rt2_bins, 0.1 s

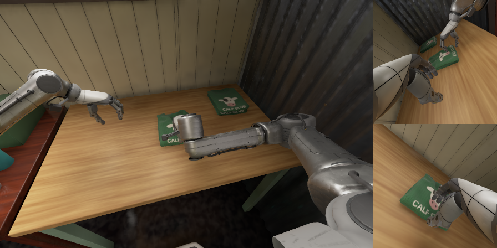R 594 -100 61, 14 0 -99, 99 -1 14, 50, tips 13 18 134, 25 84 135, 6 83 135, -11 84 131. L 664 171 162, 2 -8 -100, -25 96 -8, 52, tips 13 -17 135, 25 -85 136, 6 -85 136, -11 -86 131. Base. Head -14 45. Camera 135 -19 594, 69 -18 -71, -25 -97 0

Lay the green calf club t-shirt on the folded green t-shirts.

0 128 128 122 128 128 128 134 128 128 128 128 128 128 128 128 128 128 128 128 128 128 128 128 128 128 126 128 128 128 128 128 128 128 128 128 128 128 128 128 128 128 128 128
